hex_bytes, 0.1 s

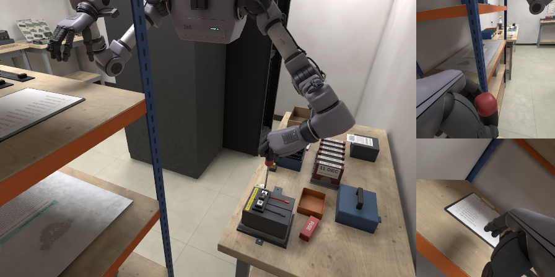R -408 212 833, -11 97 -23, -33 -26 -91, 96, tips 15 -12 123, 26 105 124, 5 106 125, -16 106 122, -40 102 103. L 200 463 684, -10 87 48, 99 3 15, 24, tips 15 -26 124, 22 -66 125, 5 -65 125, -12 -43 56, -28 -41 51. Base. Camera 755, 0 52 85, 100 0 0

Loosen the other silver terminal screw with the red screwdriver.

8008008008008008000008008008008008008008008008008008008008008008007E57F8822800800800E6D800800800800800800800800800800800800800800800800800800
